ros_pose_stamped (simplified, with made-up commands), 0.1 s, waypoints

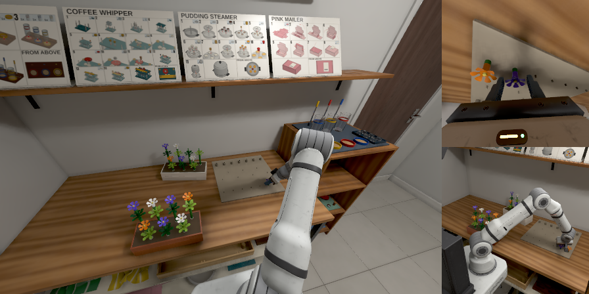R 595 -315 44, 43 24 -87, -50 87 -1, 49. Base. Camera 10 131 765, 81 -18 -56, -21 -98 0
pose: {position: {x: 0.5945, y: -0.3152, z: 0.0435}, orientation: {x: -0.250, y: 0.934, z: 0.062, w: 0.248}}
gripper: {position: 0.0492}
base: {forward: 0.0000, left: 0.0000, turn_left: 0.000}

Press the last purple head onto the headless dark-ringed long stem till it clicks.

pose: {position: {x: 0.5936, y: -0.3150, z: 0.0428}, orientation: {x: -0.249, y: 0.934, z: 0.062, w: 0.248}}
base: {forward: 0.0005, left: 0.0000, turn_left: 0.000}
